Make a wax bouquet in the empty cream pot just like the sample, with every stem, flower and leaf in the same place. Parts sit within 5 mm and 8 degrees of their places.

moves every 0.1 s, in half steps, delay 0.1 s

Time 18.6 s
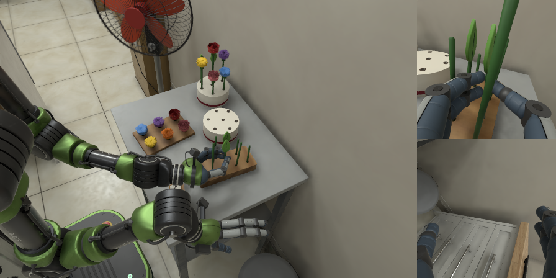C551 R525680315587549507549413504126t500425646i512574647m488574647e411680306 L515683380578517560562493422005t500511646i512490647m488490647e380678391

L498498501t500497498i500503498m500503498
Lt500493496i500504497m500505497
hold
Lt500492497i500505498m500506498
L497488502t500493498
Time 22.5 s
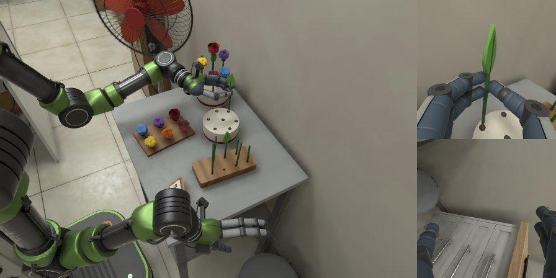C551 R525680315587549507549413504126t500425646i512574647m488574647e411680306 L521668438598513489489500401002t500510645i512492647m488491647e393672419

L497504499501500502500
L497508499502502503500
L497512499
L497512499
L497510499
L497508499
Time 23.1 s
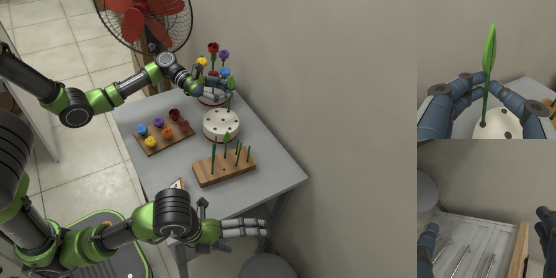C551 R525680315587549507549413504126t500425646i512574647m488574647e411680306 L520670438598515488488501401002t500510645i512492647m488491647e394672419

hold
L499502498
hold
hold
hold
L498508501
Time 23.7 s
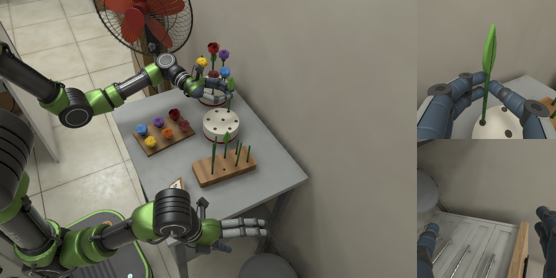C551 R525680315587549507549413504126t500425646i512574647m488574647e411680306 L520671438598515488488501401002t500510645i512492647m488491647e394672419

L498518501502498499500
L496528500
L497532499
L497532499
L497528499
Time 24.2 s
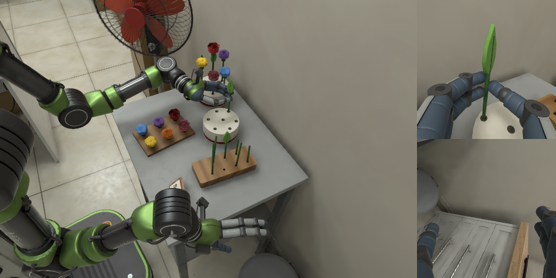C551 R525680315587549507549413504126t500425646i512574647m488574647e411680306 L520675438598515489489502401002t500510645i512491647m488491647e393672418

hold
hold
hold
hold
L498498501500504500500
L498498501500508500500
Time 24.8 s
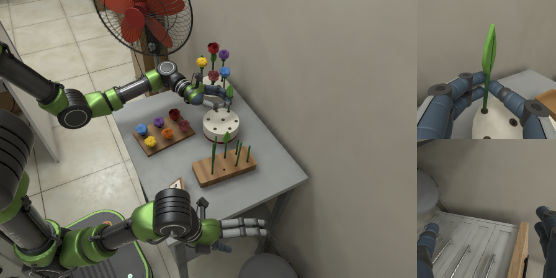C551 R525680315587549507549413504126t500425646i512574647m488574647e411680306 L520679438598515489489502401002t500510645i512491647m488491647e393672418

L499498503500514500500
L499500503500518500500
L499498503500518500500
L498498501500516500500
hold
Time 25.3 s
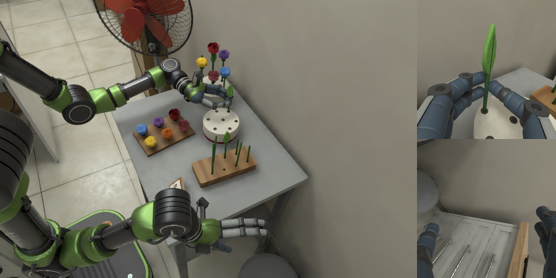C551 R525680315587549507549413504126t500425646i512574647m488574647e411680306 L520679439597515480479502402002t500510645i512491647m488491647e396670422

hold
hold
Li500506497
hold
hold
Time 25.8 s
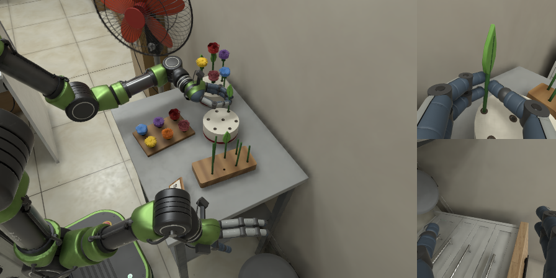C551 R525680315587549507549413504126t500425646i512574647m488574647e411680306 L520679439596515476475502403001t500510645i512492647m488491647e398669423

Lt500497499i500503499m500503499
Lt500499500i500500501m500501500
Lt500501500i500498500m500498500
Lt500503500i500497500m500497500
Lt500504499i500496499m500496499
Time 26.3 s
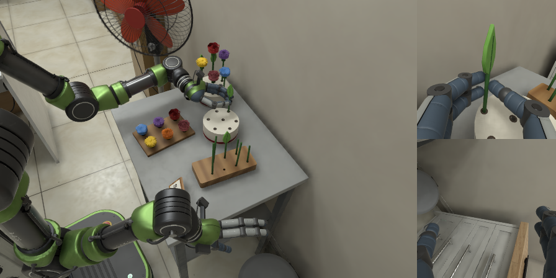C551 R525680315587549507549413504126t500425646i512574647m488574647e411680306 L520679439596515476475502403005t500512646i512490647m488490647e398669423

Lt500506500i500494500m500494500
Lt500504500i500495500m500495500
hold
hold
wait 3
L497498499500496500500
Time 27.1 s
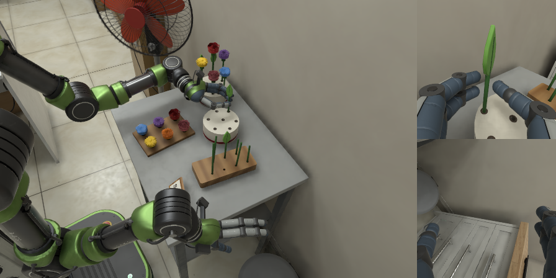C551 R525680315587549507549413504126t500425646i512574647m488574647e411680306 L520679439596515476475502403016t500517645i512484647m488484647e398669423

L497500499499490498500
L498500497499480498500
L497500495498470497500
L496498493498462497500
L496498493498458497500
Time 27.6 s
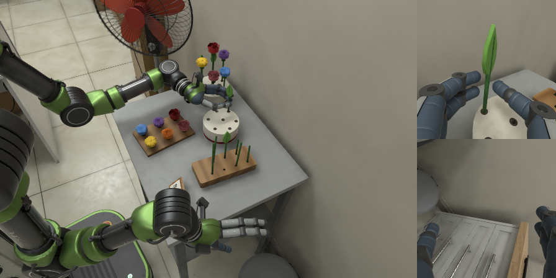C551 R525680315587549507549413504126t500425646i512574647m488574647e411680306 L520679438598514488488501401016t500517645i512484647m488484647e394671420

L496498493498458497500
L494498494498460497500
L495500496498468497500
L495498496498478497500
L497498499499488498500
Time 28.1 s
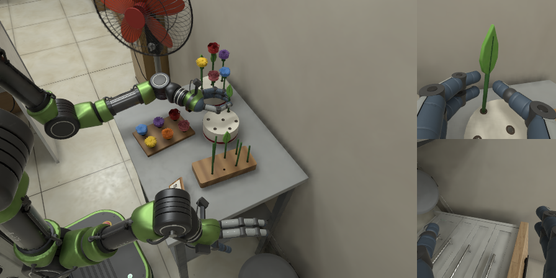C551 R525680315587549507549413504126t500425646i512574647m488574647e411680306 L520679438598512517517500401016t500517645i512484647m488484647e384677410

hold
hold
hold
Lt500496500i500505500m500505500
Lt500495500i500506500m500506500
Lt500495500m500506500
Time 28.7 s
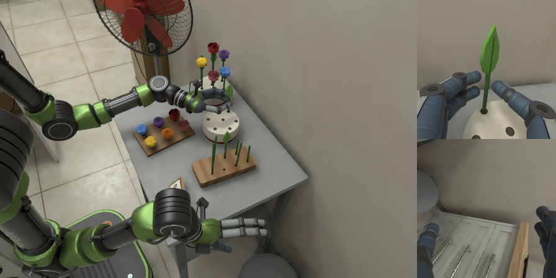C551 R525680315587549507549413504126t500425646i512574647m488574647e411680306 L520679438598512519519499402013t500515645i512486647m488486647e383677409

Lt500495500i500506499m500506499
Lt500495500i500506499m500506499
Lt500497500m500506500
Lt500498499i500501499m500502499
Lt500494497i500503498m500504498
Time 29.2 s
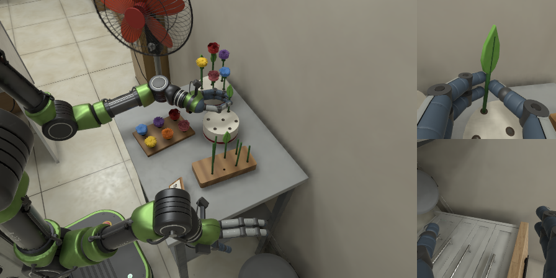C551 R525680315587549507549413504126t500425646i512574647m488574647e411680306 L520679438598512519519499402003t500511646i512491647m488491648e383677409

hold
Lt500493498i500505499m500505498
Lt500494498
hold
hold
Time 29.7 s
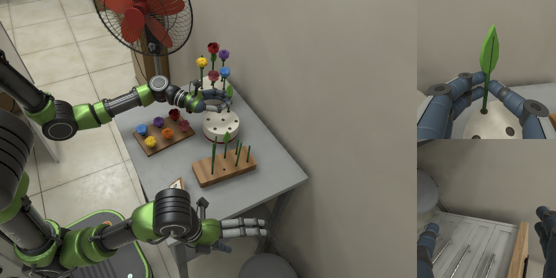C551 R525680315587549507549413504126t500425646i512574647m488574647e411680306 L520679438598512519519499402002t500510646i512491647m488491647e383677409

L497498499499504498500
L498498501500508500500
L499498503500518500500
L500500504500526500500
L498500505502532499500
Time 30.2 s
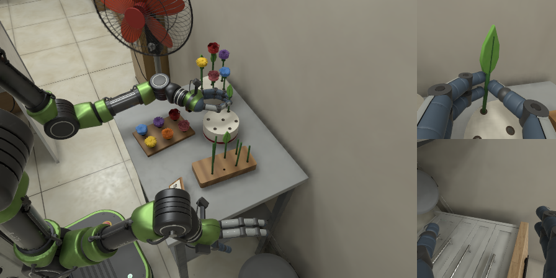C551 R525680315587549507549413504126t500425646i512574647m488574647e411680306 L520679438599511513513499401002t500510646i512491647m488491647e384677410

L498498505502536499500
L497498504500538500500
L498498505500536500500
L497498504500528500500
L499498503500518500500
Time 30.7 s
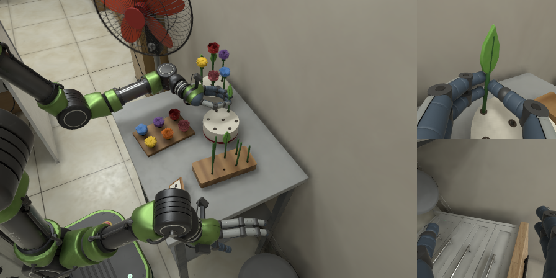C551 R525680315587549507549413504126t500425646i512574647m488574647e411680306 L520679438599511487487500401002t500510646i512491647m488491647e392673418

L498498501500510500500
hold
hold
hold
Lt500496498i500504498m500504498
Lt500499499i500501499m500501499
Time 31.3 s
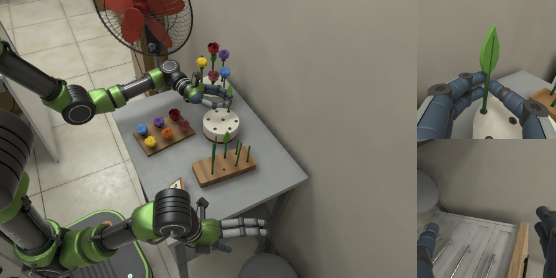C551 R525680315587549507549413504126t500425646i512574647m488574647e411680306 L520679439598511481481500402002t500510646i512491647m488491647e395671421

Lt500501500i500499500m500499500
Lt500502500i500498500m500498500
Lt500503500i500496500m500497500
Lt500504500i500495500m500495500
Lt500505500i500494500m500494500
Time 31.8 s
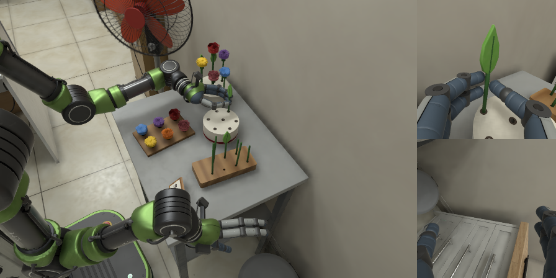C551 R525680315587549507549413504126t500425646i512574647m488574647e411680306 L520679439598511481481500402009t500514646i512488647m488488647e395671421

Li500496500m500496500
hold
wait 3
L480498502
L461496503
L447494495
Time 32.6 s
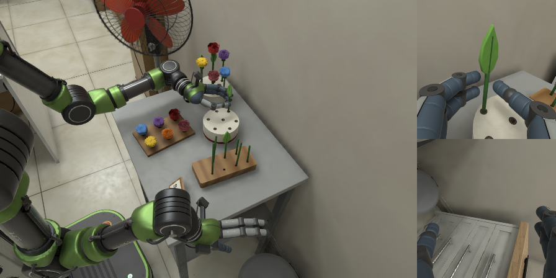C551 R525680315587549507549413504126t500425646i512574647m488574647e411680306 L519679439598511481481500402016t500517646i512484647m488484647e393672420

L444490481500502500500
L446482448499504498500
L448476414497506499500
L453472387496508497500
L455470374496508497500
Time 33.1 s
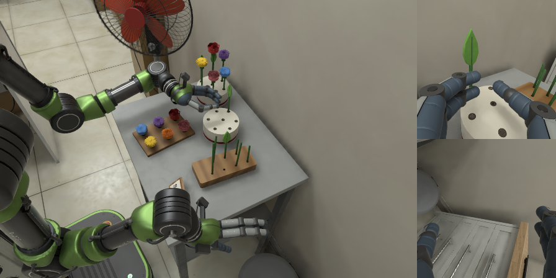C551 R525680315587549507549413504126t500425646i512574647m488574647e411680306 L507676429597511479479499402016t500517646i512484647m488484647e382677412

L460470371496506497500
L464472369496506500500
L473476373496508500500
L480480381497508499500
L492492408497508499500
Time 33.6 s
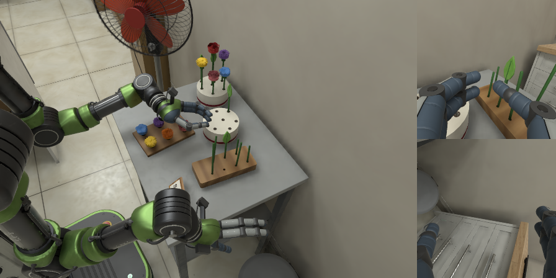C551 R525680315587549507549413504126t500425646i512574647m488574647e411680306 L500670402596510474474496403016t500517646i512484647m488484647e371680403

L502502437
L506506469
hold
L501500497499500498500
L497498499
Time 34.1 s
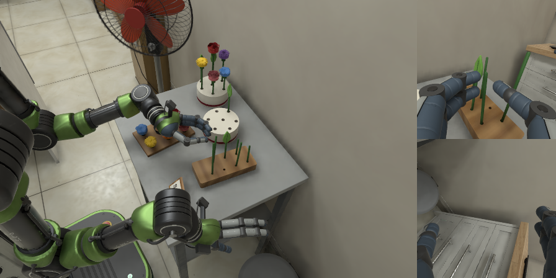C551 R525680315587549507549413504126t500425646i512574647m488574647e411680306 L501671391595510471472495404016t500517646i512484647m488484647e370680402

L497498499
hold
L502500499
L510504497
L518510495
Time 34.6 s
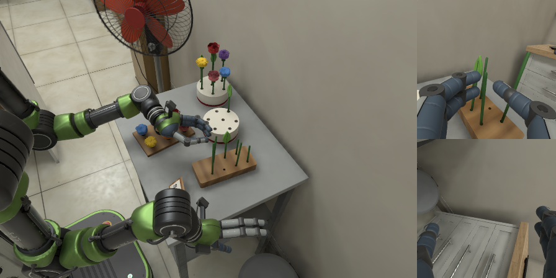C551 R525680315587549507549413504126t500425646i512574647m488574647e411680306 L501671391595509471472495404016t500517646i512484647m488484647e370680402

L526514493
L527514492
L526512493
L518508495498502501500
hold
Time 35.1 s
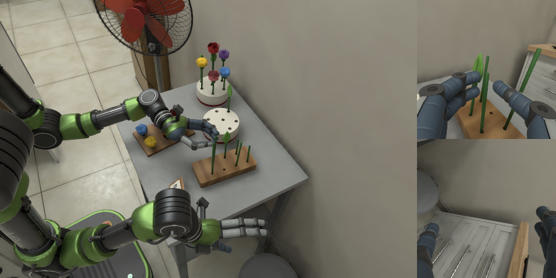C551 R525680315587549507549413504126t500425646i512574647m488574647e411680306 L507673390595509471472495404016t500517646i512484647m488484647e374679402

hold
hold
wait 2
L500498500502498499500t500495500i500505500m500505500
Li500506500m500506500
L499500498501498502500t500494500i500506500
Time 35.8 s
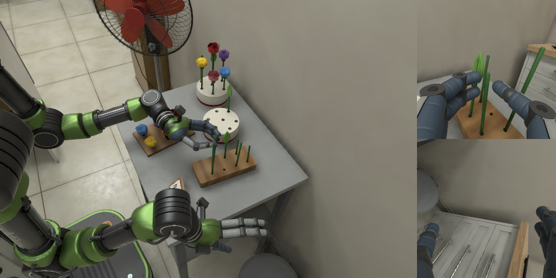C551 R525680315587549507549413504126t500425646i512574647m488574647e411680306 L507674389595509471471495404013t500515646i512485647m488486647e376679403

Lt500494500i500506500m500506500
Lt500494500i500506500m500506500
Lt500499500i500506500m500503500
Lt500496498i500503498m500503498
Lt500493496i500505497m500505497
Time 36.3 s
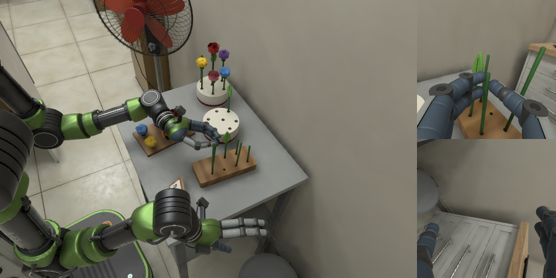C551 R525680315587549507549413504126t500425646i512574647m488574647e411680306 L508674389595510472472495404003t500511647i512492648m488491648e376679403

Lt500492496
Lt500492497i500506498m500506498
L498490501i500506497
L498474501
L499458503
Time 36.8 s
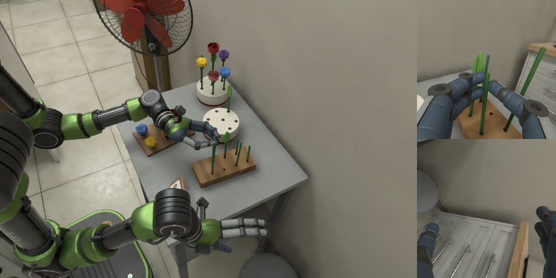C551 R525680315587549507549413504126t500425646i512574647m488574647e411680306 L508674389595510472472495404001t500510646i512491647m488491647e376679403

L501448506
L502446520501500497500
L502448545
L503454571503500496500
L502460595
